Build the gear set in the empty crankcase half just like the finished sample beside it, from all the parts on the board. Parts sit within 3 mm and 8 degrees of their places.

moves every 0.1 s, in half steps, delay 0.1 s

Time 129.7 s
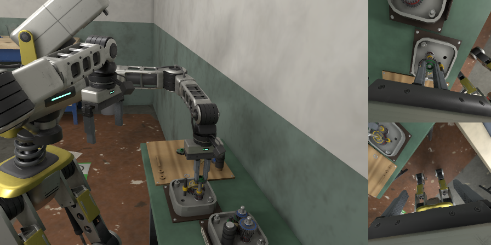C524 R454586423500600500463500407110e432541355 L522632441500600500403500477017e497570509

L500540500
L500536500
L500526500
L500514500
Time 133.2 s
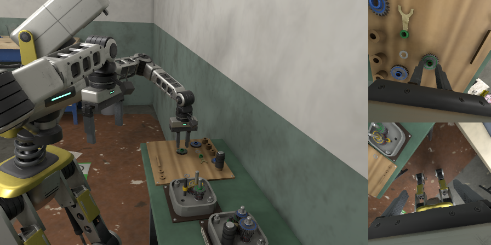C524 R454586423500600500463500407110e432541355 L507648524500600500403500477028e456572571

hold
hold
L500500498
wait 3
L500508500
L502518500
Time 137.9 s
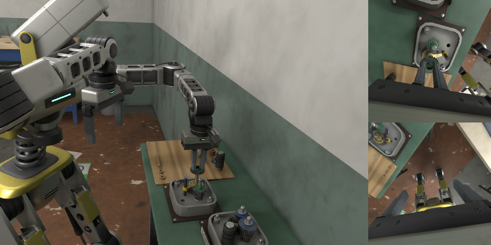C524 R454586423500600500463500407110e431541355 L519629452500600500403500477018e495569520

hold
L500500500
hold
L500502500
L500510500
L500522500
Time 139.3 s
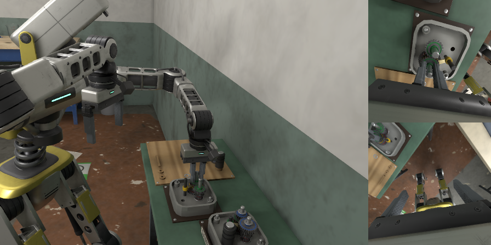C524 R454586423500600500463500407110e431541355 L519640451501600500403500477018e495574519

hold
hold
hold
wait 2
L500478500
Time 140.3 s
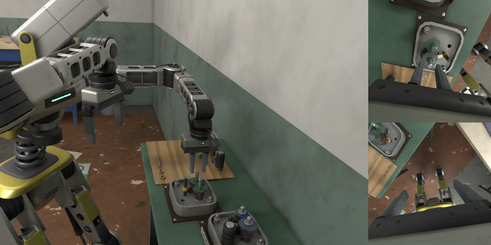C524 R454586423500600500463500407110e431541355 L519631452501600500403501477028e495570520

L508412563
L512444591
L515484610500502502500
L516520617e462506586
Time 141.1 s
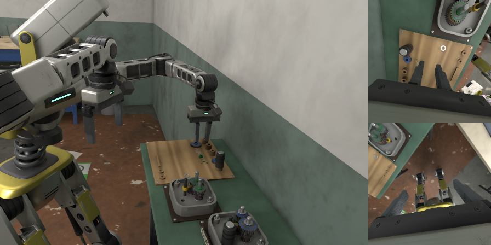C524 R454586423500600500463500407110e431541355 L524623491500600500402500479028e483567548

L512582591
L511582578
L507578565502502500500
L506564546
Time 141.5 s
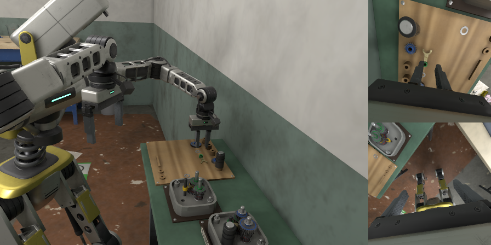C524 R454586423500600500463500407110e431541355 L527640509500600500402500479028e475572557

L504548528
L503526513
L501508504
L500500500
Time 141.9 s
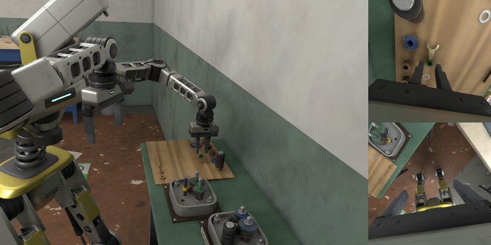C524 R454586423500600500463500407110e431541355 L527649514500600500402500480028e474575559

hold
L500502500
L500512500500502500500
L500522500500504500500
L500524498
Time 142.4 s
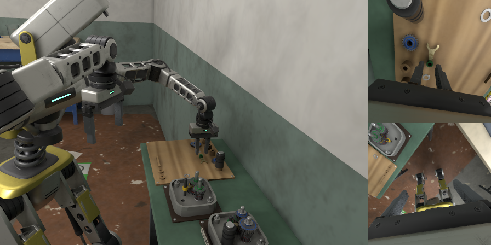C524 R454586423500600500463500407110e431541355 L527651514500600500402500481028e474575559

L498518500
L500510500
L500502500
hold
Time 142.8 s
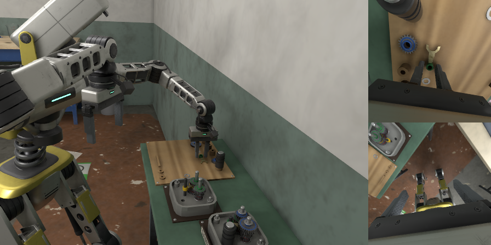C524 R454586423500600500463500407110e431541355 L527654514500600500402500482028e474576558

L500500500500500500472
L500500500
hold
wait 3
L500482498
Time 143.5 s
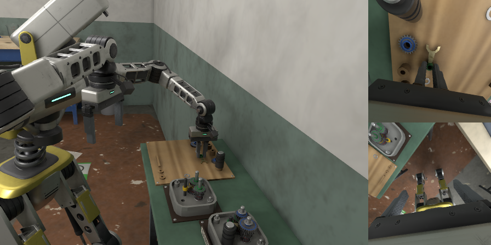C524 R454586423500600500463500407110e431541355 L527654514500600500402500482016e474576558

L499462496500498500500
L495440485498486500500
L491426469500472500500
L484422443500462500500e515476489
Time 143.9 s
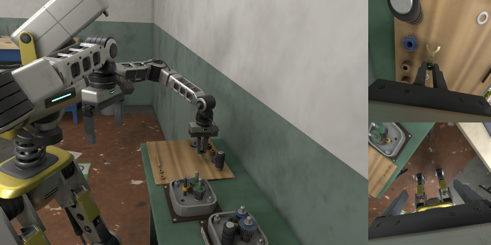C524 R454586423500600500463500407110e431541355 L527647513500600500402500478016e474575559

L478426419500454500500
L471440403500446500500
L470454392500440502500
L469468388500438502500
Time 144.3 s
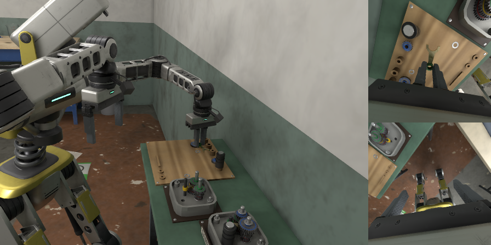C524 R454586423500600500463500407110e431541355 L523631497501600500415501448016e478570554

L467478384500438500500
L467486384500444500500e548488419
L467492384500450500500e542484417
L470498392500456500500
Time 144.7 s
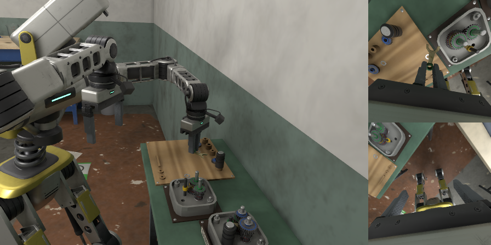C524 R454586423500600500463500407110e431541355 L516626473500600500445500417016e488568539

L473504403500462500500
L480508428498478500500
L487512452498492500500
L493508478
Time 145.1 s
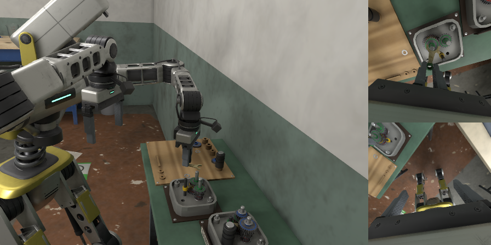C524 R454586422500600500463500407110e431541355 L510626453500600501468501405016e494567523

L497504493
hold
hold
hold
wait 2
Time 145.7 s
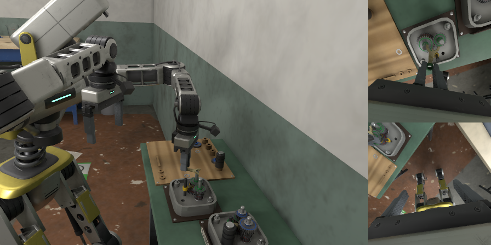C524 R454586423500600500463500407110e431541355 L509628450500600500469500405016e495568520

L500500502
hold
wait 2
L503504488500498500500
L505508477500496500500
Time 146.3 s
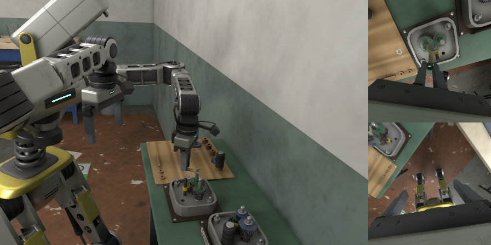C524 R454586423500600500463500407110e431541355 L509628450500600500469500405016e495568521

L506512473500496500500
L503512476
L503514486500498500500
L502516492
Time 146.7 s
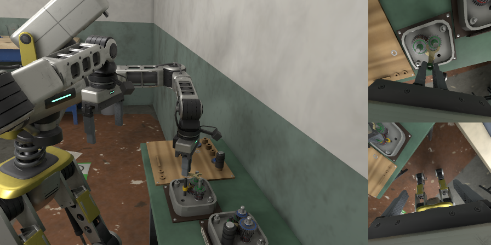C524 R454586422500600500463500407110e431541355 L510629446500600500471500404016e496569516

L500518498
L500516500
L500508500
hold
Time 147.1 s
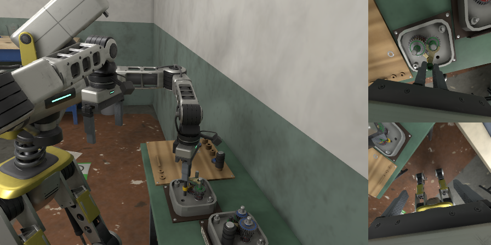C524 R454586423500600500463500407110e431541355 L510633444500600500471500404016e496571514

hold
hold
L500506500
L500514500
L500522500
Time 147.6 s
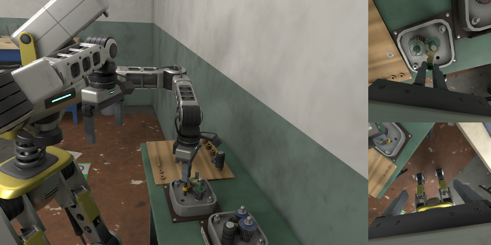C524 R454586423500600500463500407110e431541355 L510634444500600500471500404016e496571514

L500524500
L500520502
L500512500
L500506500
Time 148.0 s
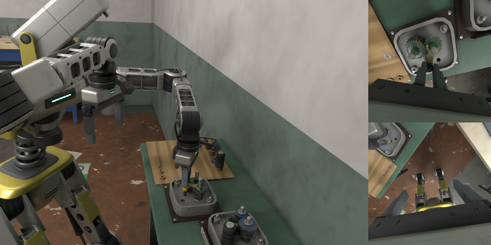C524 R454586423500600500463500407110e431541355 L510639444500600500471500404016e496573514

hold
hold
hold
L500500500500500500511
hold
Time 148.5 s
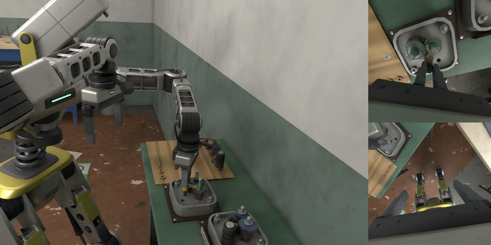C524 R454586423500600500463500407110e431541355 L510639444500600500471500404016e496574514

hold
hold
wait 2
L500474500
L500446500500502500500
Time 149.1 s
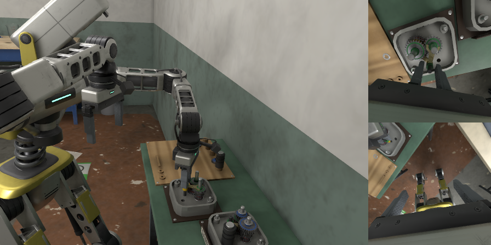C524 R454586423500600500463500407110e431541355 L510639444500600500471500404027e496574514

L505416505500520500500
L509402514500542500500
L524398536500558500500
L540412557500568500500
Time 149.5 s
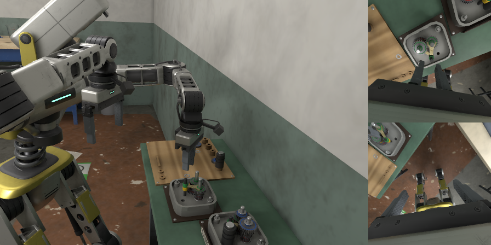C524 R454586422500600500463500407110e431541355 L512621446500600500452500412027e496567516

L554442576500578500500
L563476591500588500517
L568506598500592500500e482504559
L568528596500590500500
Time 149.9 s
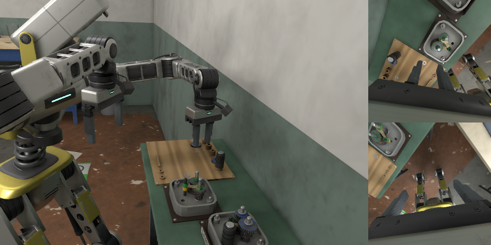C524 R454586423500600500463500407110e431541355 L523610463500600499412500453044e493563527

L565544591500584500500
L560554588502576500500
L557562583502566499500
L551568571500554498500
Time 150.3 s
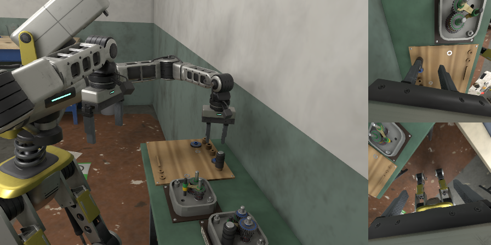C524 R454586423500600500463500407110e431541355 L535618480499600500400499504044e490567536

L539562554500532500500
L524550536
L510528517
L503508505500500498500
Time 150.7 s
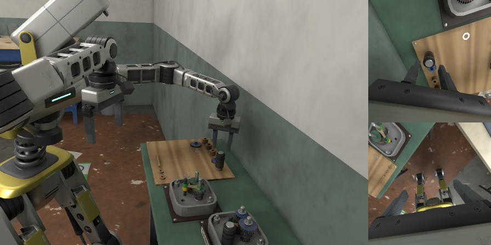C524 R454586423500600500463500407110e431541355 L544632493499600500404499529044e489572539

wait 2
L500500498
hold
L500508498
L500524500
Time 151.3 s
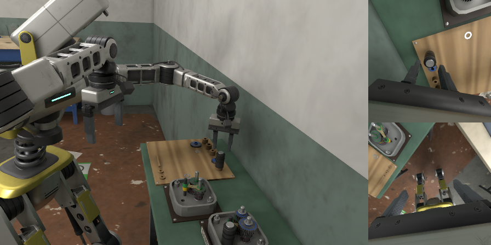C524 R454586423500600500463500407110e431541355 L544632493500600500404500529044e489572539

L500538500
L500540500
L498534500
L500524500
